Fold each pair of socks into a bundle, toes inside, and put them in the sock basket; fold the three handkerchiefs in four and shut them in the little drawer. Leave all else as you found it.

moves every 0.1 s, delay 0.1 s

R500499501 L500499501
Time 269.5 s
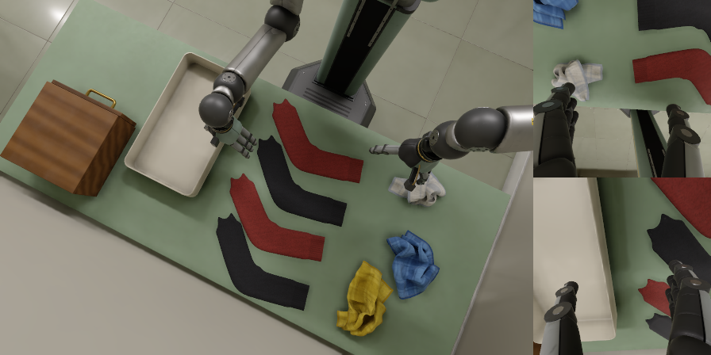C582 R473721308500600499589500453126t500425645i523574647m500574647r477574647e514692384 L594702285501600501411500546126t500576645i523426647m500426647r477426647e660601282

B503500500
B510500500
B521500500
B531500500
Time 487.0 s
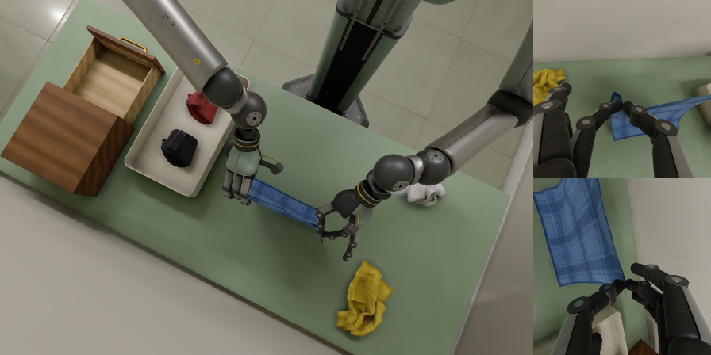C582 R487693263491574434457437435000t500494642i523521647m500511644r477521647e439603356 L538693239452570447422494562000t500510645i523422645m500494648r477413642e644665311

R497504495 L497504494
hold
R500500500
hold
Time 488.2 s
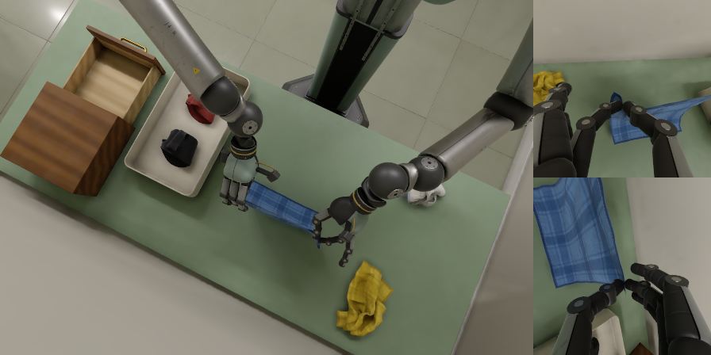C582 R486695260491574434457437435000t500494642i523521647m500511644r477521647e440604355 L537695236452570447422494562000t500510645i523422645m500494648r477413642e642664309

R495508492 L495507492
R495509490 L494509490502501500500
R494511490500500501500 L494511490502501500500
R494512491e507503490 L494511491502500500500
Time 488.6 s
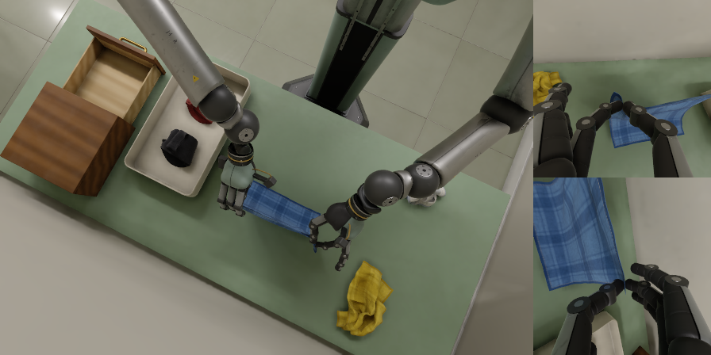C582 R483698256491574434457437435000t500494642i523521647m500511644r477521647e441606353 L535698232452571449423493563000t500510645i523422645m500494648r477413642e639665307

R495512492e508505490 L495512493502500500500
R496511493 L496512494502501500500
R497513495501500500500 L496513495502501499500
R496513496 L497513497502501499500
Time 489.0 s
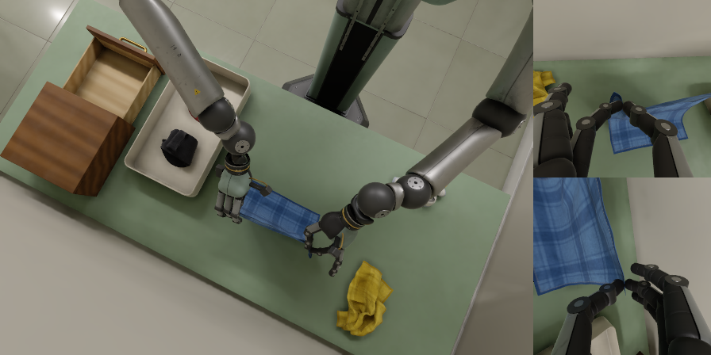C582 R481704252491574434457437435000t500494642i523521647m500511644r477521647e444608350 L532704228451573452423491563000t500510645i523422645m500494648r477413642e635665305

R497513498 L498513498502500500500
R499513500500501501500 L498512499503500500500
R499512501 L498512500503501500500
R500513502e506506495 L500513501503501500500e495499496
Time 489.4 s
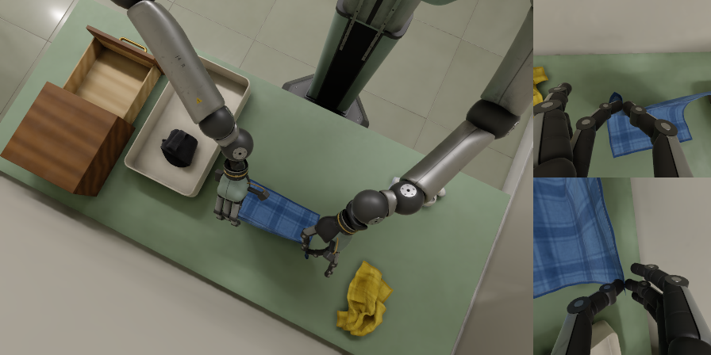C582 R479710251490575435457437435000t500494642i523521647m500511644r477521647e446612348 L531710227452575455423489563000t500510645i523422645m500494648r477413642e632665304

R500514504 L501514504503501500500e497499497
R502514506500500501500 L501514506503501500500
R502514508501500501500 L502514508504501499500
R503513510 L503513509504501499500
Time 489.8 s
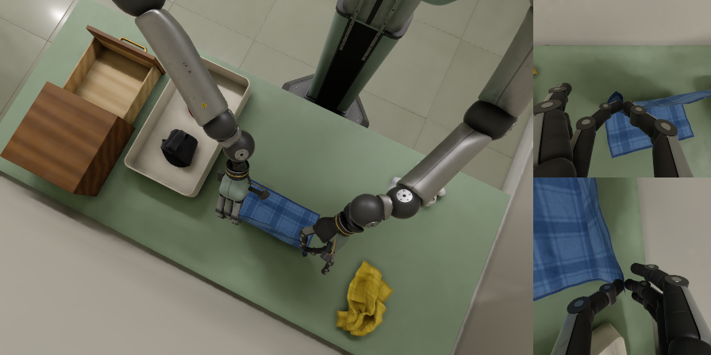C582 R479717252489575435458437435000t500494642i523521647m500511644r477521647e448615348 L531717228451577459424486564000t500510645i523422645m500494648r477413642e630665304

R504512511 L503512510503501500500
R504510511 L503510511503501500500
R505509512501500501500 L505508512504501499500
R505507513 L506507513503500499500
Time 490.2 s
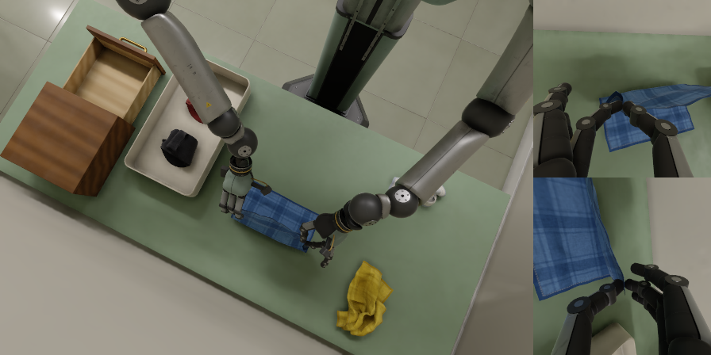C582 R481723256489576435458438434000t500494642i523521647m500511644r477521647e449618349 L532722232451580464425483564000t500510645i523422645m500494648r477413642e630666306

R506506515e501503500 L506506514503500500500
R506506516 L506507515503501500500
R506506514500501500500 L505506514503501500500
R506508515 L506507515503501500500e504500503
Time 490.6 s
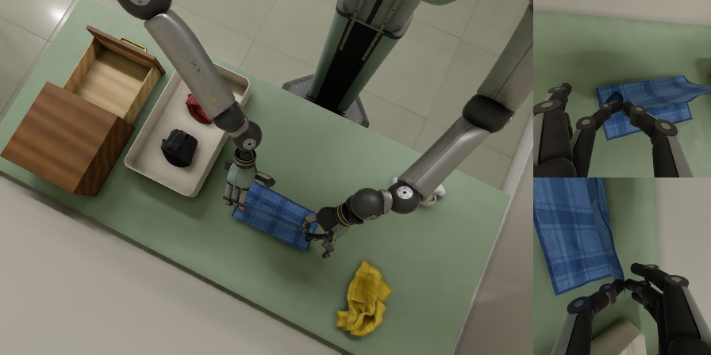C582 R483726262488576436458438434000t500494642i523521647m500511644r477521647e449620350 L534726237451582469426480564000t500510645i523422645m500494648r477413642e632667308

R506508514500500501500 L506508514503501500500
R506508513 L506508512503501499500
R506509513 L505509512
R505510513 L504510512502500500500
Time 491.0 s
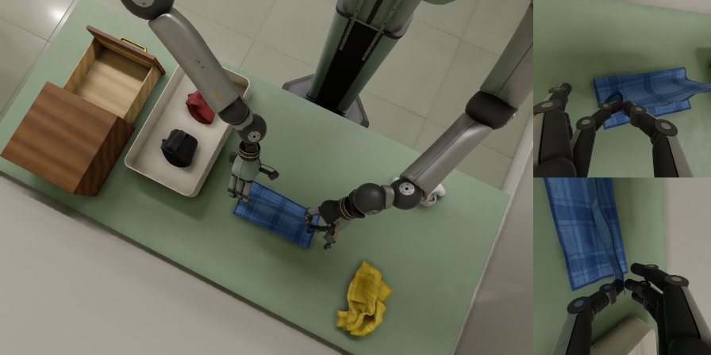C582 R486730268487576436459438434000t500494642i523521647m500511644r477521647e449622351 L537729243452583473427478564000t500510645i523422645m500494648r477413642e634667311

R505510512501500500500 L504511512503501500500
R505511511 L504511512503501500500
R505511510500501501500e504513506 L505511510
R505512510e504514506 L505511509502500500500
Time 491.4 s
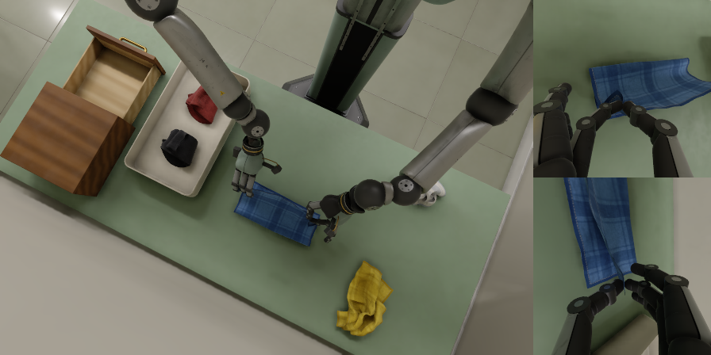C582 R488735272487577437459438433000t500494642i523521647m500511644r477521647e450625353 L538734248452584477427476564000t500510645i523422645m500494648r477413642e635668313

R504512509500500500500 L504511509
R504512508 L504513508
R503512507 L504513507
R503512506 L503512506
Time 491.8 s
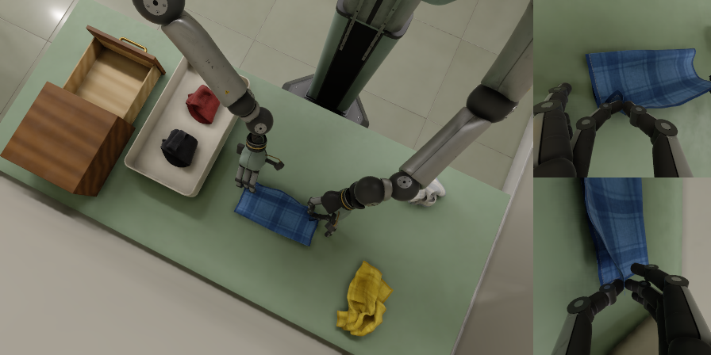C582 R489740276486577437458438433000t500494642i523521647m500511644r477521647e451630355 L540740252451585478427475564000t500510645i523422645m500494648r477413642e636669315

R503510505 L502509505
R502507504 L503509505
L503509504501500500500
L504508503
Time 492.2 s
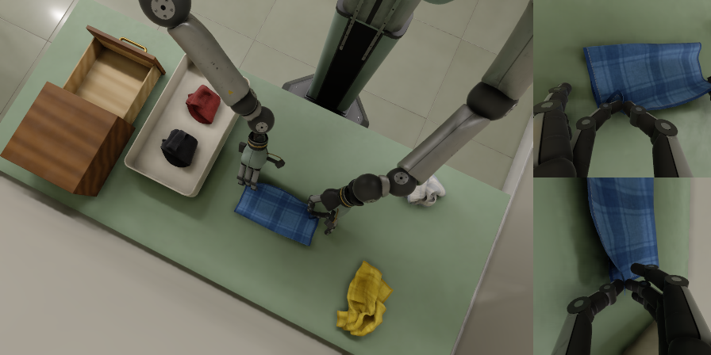C582 R490745278486577437458438433000t500494642i523521647m500511644r477521647e453633355 L540743253452585477427476565000t500510645i523422645m500494648r477411640e636669317

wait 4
R501499500
hold
hold
R501500499 L504507502502497500500
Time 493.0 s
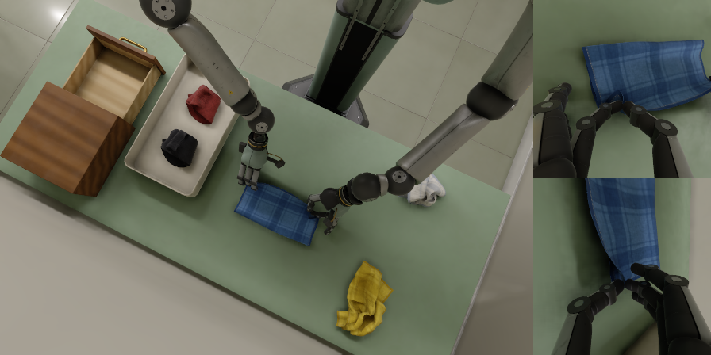C582 R490745278486577437458438433000t500494642i523521647m500511644r477521647e454634355 L540743253453585477427478565000t500510645i523422645m500494648r477411640e636669316

L504507501500496498500
R500500499 L502506501499495496500e497499499
L502505501498494493500
R500500500 L501503500497493491500
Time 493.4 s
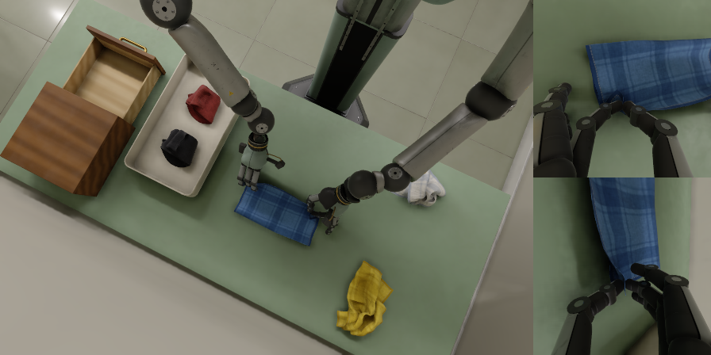C582 R490745278486577437459438433000t500494642i523521647m500511644r477521647e454634355 L540744253459587473424484563000t500510645i523422645m500494648r477413641e636669316

R499500500 L500501500496493490500
R499500499 L499499500495494490500t500474485i500501500m500540471
L499499500495494491500t500480489m500533479r500499499
R500500500 L499500500496496493500t500479489m500534479
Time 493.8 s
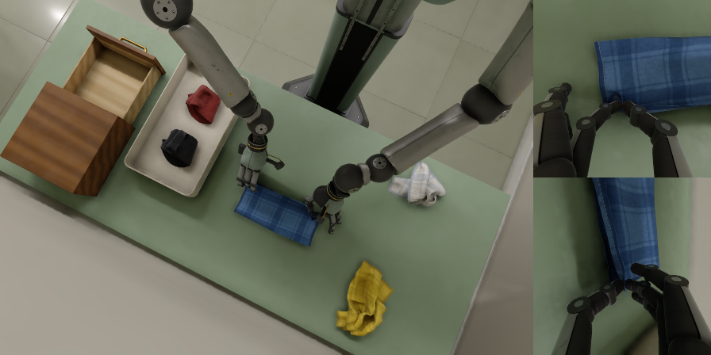C582 R490746277486577437459438433000t500494642i523521647m500511644r477521647e454634355 L541746253476590464417500556000t500510645i523422645m500494648r477413641e632669314

L500500500497497494500m500534478
R500499500 Lt500478488m500535477
Lt500477488m500536476
Lr500495497
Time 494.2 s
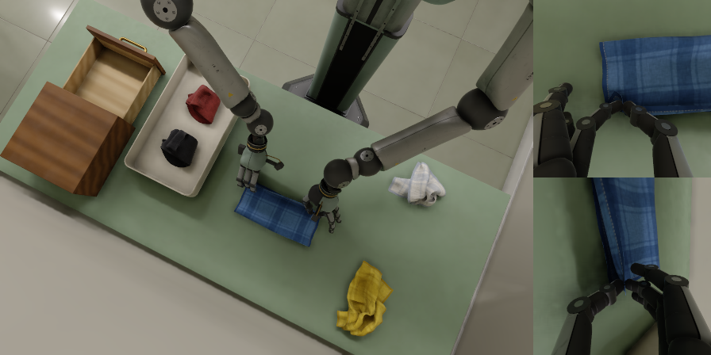C582 R490746277486577437458438433000t500494642i523521647m500511644r477521647e454634355 L541746252485590459415510552000t500510645i523423645m500494648r477416643e629668311

Lt500476487i500499500m500537475
Lm500538474
Lt500475486m500538473
R500500501 Lm500539473
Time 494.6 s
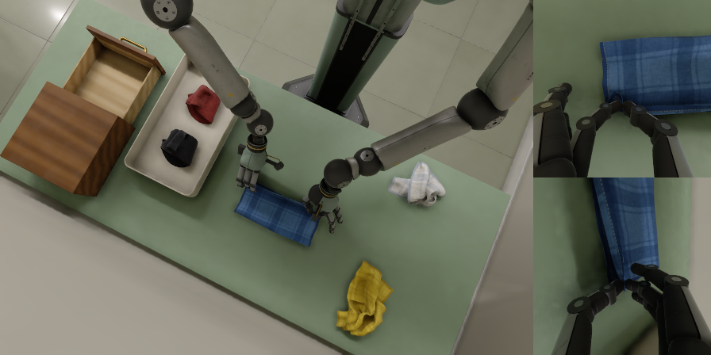C582 R490746277486577437458438433000t500494642i523521647m500511644r477521647e454634355 L541746252485590459415510552000t500510645i523422645m500494648r477412641e629668311

Lm500539472
R500499502 Lt500474485m500540471
Lm500541470
Lt500473484
Lm500542469
Rt500484503i500497500m500509503r500497500 Lt500476486i500498499m500538473r500498499
R501499502t500477503i500500499m500514503r500501500 L502499500t500490494i500488494m500519488r500496497
